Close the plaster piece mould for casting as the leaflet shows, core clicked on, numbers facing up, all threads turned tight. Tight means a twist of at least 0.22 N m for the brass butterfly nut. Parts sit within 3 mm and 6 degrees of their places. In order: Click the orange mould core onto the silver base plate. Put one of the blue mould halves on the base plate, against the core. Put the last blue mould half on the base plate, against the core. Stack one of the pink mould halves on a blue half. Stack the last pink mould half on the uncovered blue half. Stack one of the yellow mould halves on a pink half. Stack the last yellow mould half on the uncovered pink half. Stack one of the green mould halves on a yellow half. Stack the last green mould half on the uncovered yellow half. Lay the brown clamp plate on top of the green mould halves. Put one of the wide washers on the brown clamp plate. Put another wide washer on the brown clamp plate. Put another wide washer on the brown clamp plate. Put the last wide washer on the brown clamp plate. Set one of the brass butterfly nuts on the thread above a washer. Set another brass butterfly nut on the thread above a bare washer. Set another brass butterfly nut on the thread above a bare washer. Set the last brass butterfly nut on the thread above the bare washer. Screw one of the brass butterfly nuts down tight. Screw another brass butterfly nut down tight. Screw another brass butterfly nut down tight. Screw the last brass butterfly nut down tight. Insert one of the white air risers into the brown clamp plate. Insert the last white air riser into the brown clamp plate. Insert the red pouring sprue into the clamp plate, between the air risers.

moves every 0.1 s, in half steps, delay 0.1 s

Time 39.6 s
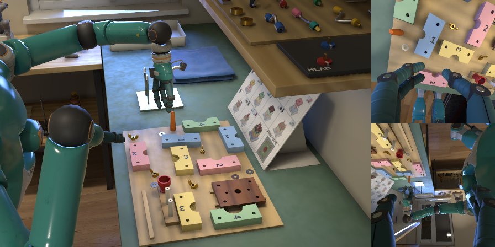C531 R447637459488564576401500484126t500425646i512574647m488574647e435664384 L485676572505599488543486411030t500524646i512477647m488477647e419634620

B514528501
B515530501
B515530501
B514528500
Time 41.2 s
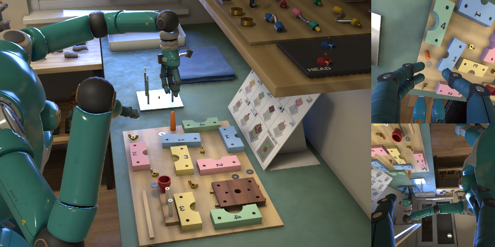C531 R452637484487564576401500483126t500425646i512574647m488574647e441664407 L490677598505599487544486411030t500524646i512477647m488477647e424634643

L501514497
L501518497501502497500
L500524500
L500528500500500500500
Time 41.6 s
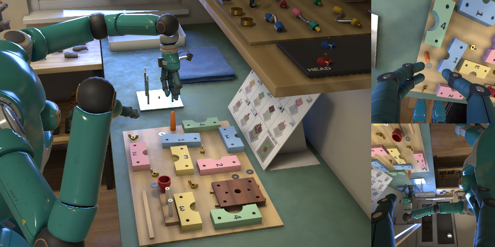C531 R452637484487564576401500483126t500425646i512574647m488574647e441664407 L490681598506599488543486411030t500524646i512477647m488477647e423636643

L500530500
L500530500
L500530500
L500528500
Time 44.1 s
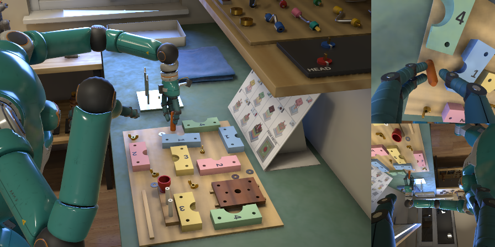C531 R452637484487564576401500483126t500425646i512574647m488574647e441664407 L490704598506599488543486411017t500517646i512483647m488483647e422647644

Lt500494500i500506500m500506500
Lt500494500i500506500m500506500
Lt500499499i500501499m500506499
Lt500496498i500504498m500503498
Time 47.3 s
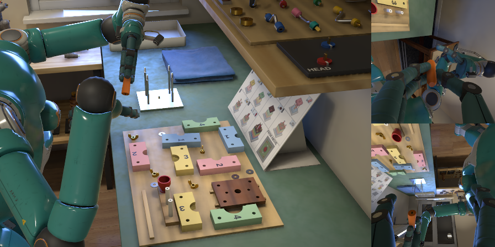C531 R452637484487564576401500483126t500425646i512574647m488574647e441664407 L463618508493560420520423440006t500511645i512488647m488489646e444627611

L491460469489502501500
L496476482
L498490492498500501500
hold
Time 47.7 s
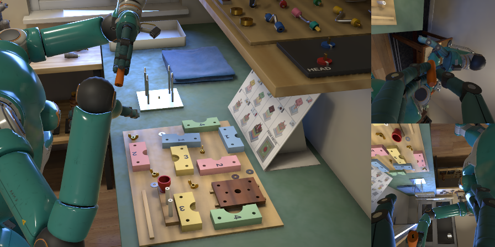C531 R452637484487564576401500483126t500425646i512574647m488574647e441664407 L462612503492556418520420443006t500511645i512488647m488489646e445624607

hold
hold
L499492503
L501484506500498500500
L502486517502494499500
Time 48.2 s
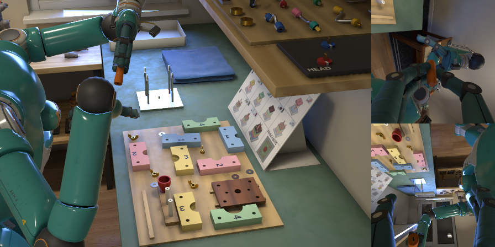C531 R452637484487564576401500483126t500425646i512574647m488574647e441664407 L462610504492556418520420444006t500511645i512488647m488489646e444623607

L502498530506488499500
L502518548508482498500
L503538564511476499500
L503554574513474500500
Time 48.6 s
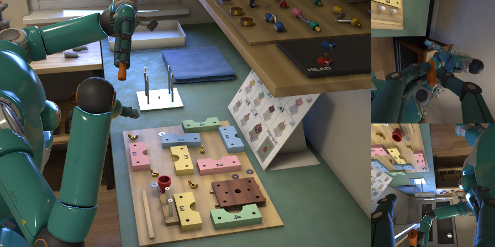C531 R452637484487564576401500483126t500425646i512574647m488574647e441664407 L463614514504561421527423442006t500511645i512488647m488489646e441623617

L502562577515472499500
L502568577516470501500
L503568579514470502500
L505566578515470504500
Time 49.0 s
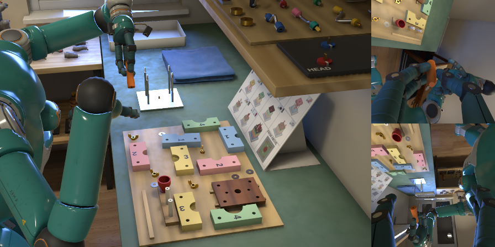C531 R452637484487564576401500483126t500425646i512574647m488574647e441664408 L464628531521569430541429442006t500511645i512488647m488489646e431626634

L505568578515470504500
L505568578515470504500
L503566579514470506500e450502547
L502566577514470506500
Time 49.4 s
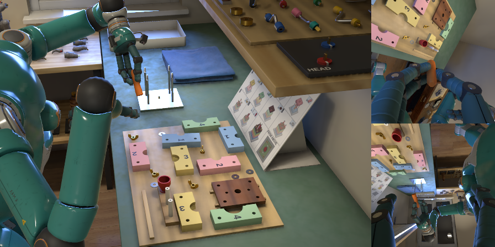C531 R452637484487564576401500483126t500425646i512574647m488574647e441664408 L466643549533577445556437446006t500511645i512488647m488489646e420628646

L504566576514468506500
L505568578513468509500
L505566578513470509500
L506562580513468509500
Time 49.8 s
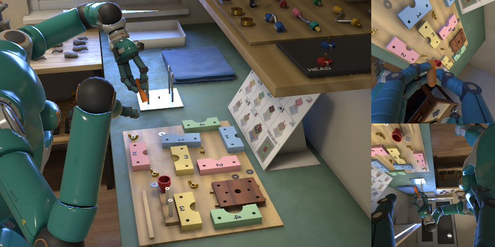C531 R452637484487564576401500483126t500425646i512574647m488574647e441664408 L467658567540583461571446456006t500511645i512488647m488489646e410631654

L507558581512466512500
L509544585511466513500
L507530590511464513500
L508514597512460514500
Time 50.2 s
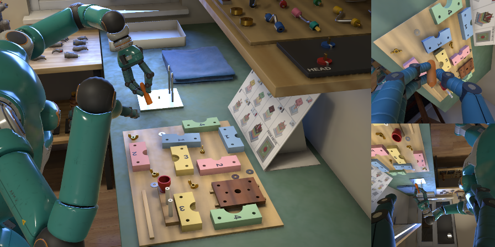C531 R452637484487564576401500483126t500425646i512574647m488574647e441664408 L469669587540589479586456473006t500511645i512488647m488489646e401631658

L510506600512458516500e476478510
L510500602511458517500e478480509
L510500602507458519500e481486507
L511500604505456520500e488488504
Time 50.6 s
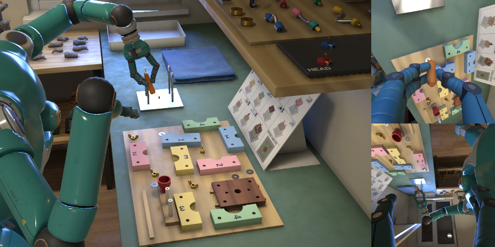C531 R452637484487564576401500483126t500425646i512574647m488574647e441664407 L471670613529596498596471504006t500511645i512488647m488489646e396627660

L511500604505456520500t500489495i500512495
L511500604504456518500
L511500604503458519500
L511500604501458520500
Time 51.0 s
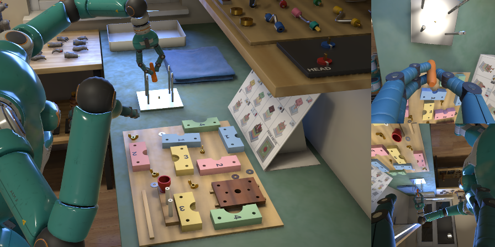C531 R452637484487564576401500483126t500425646i512574647m488574647e441664407 L473670633516599507593483531006t500511645i512488647m488489646e396626660

L510500600500458518500
L509500589498462514500
L509500572499470512500
L506500548500478509500
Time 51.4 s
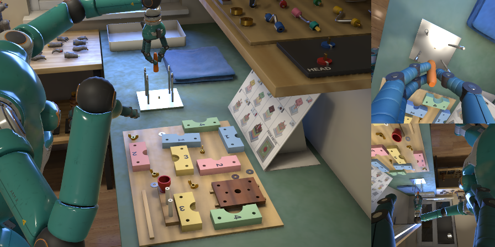C531 R452637484487564576401500483126t500425646i512574647m488574647e441664407 L474670653501600507582495557006t500511645i512488647m488489646e400626659

L503500528500488504500
L502500513
L500500504
hold
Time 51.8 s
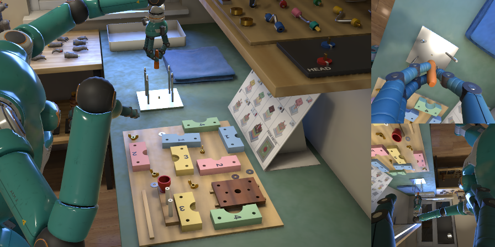C531 R452637484487564576401500483126t500425646i512574647m488574647e441664407 L474670657499600507579497561006t500511645i512488647m488489646e401627658

L500500500500498500500
hold
hold
L504512498
L506526499500502500500
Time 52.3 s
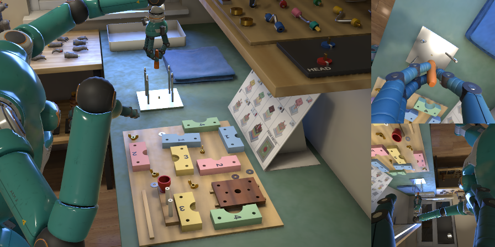C531 R452637484487564576401500483126t500425646i512574647m488574647e441664407 L474670657499600507579497562006t500511645i512488647m488489646e402627658

L506540499
L504552500502502499500
L502558499
L500556500500500500500
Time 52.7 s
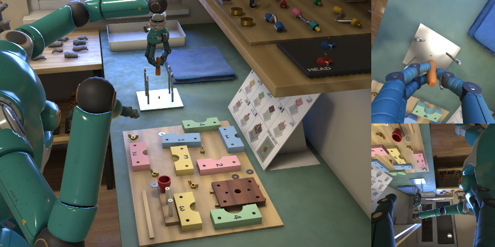C531 R452637484487564576401500483126t500425646i512574647m488574647e441664407 L476680656499600507579497561006t500511645i512488647m488489646e402631658

L500544500
L500530500
L500514500
hold
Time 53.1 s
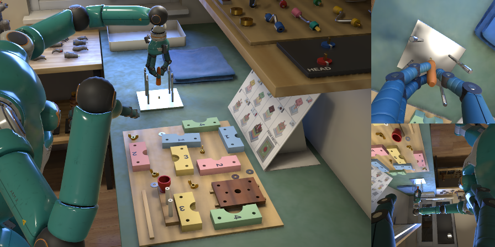C531 R452637484487564576401500483126t500425646i512574647m488574647e441664407 L476689657499600507579497561006t500511645i512488647m488489646e401634658

hold
L499512498
L499526498
L500534500
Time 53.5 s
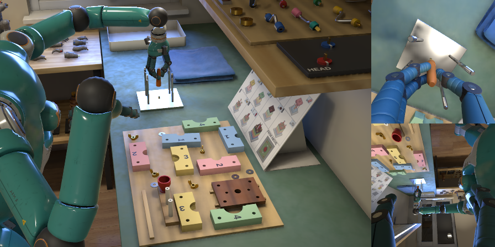C531 R452637484487564576401500483126t500425646i512574647m488574647e441664407 L476691656499600507579497561006t500511645i512488647m488489646e401635659

L500534500
L500530500
L500522500
L500512500
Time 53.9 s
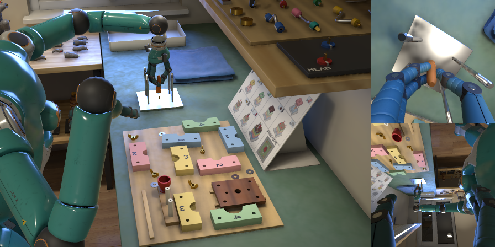C531 R452637484487564576401500483126t500425646i512574647m488574647e441664407 L476698656499600507579497561006t500511645i512488647m488489646e401638658

L500504500
hold
hold
L498502501
L498506501
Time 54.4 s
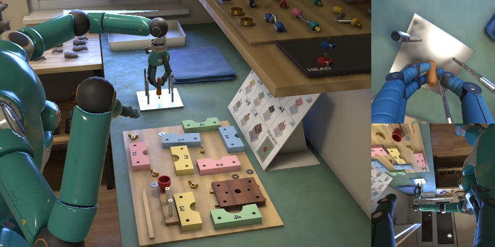C531 R452637484487564576401500483126t500425646i512574647m488574647e441664407 L476699656499600507579497561006t500511645i512488647m488489646e401638658

L498508501
L500510500
L500510500
L500512500
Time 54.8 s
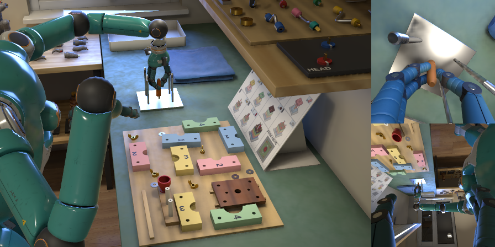C531 R452637484487564576401500483126t500425646i512574647m488574647e441664407 L475701656499600507579497561006t500511645i512488647m488489646e401639659

L500512500
L500512500
L500508500
hold
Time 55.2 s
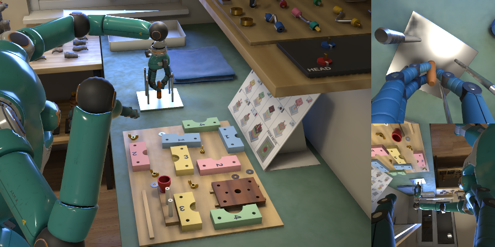C531 R452637484487564576401500483126t500425646i512574647m488574647e441664407 L476703656499600507579497561005t500511645i512488647m488490646e401640658

hold
Lt500486494i500515493m500511496
L500502500t500477488i500522489m500518492
L500504500t500472484i500526486m500522489
L498506501
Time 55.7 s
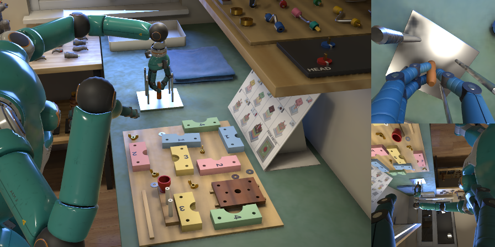C531 R452637484487564576401500483126t500425646i512574647m488574647e441664407 L476703656499600507579497561004t500511645i512489646m488490646e401640658

L498510501m500523489
L500512500i500526486
L500514500
L498516501
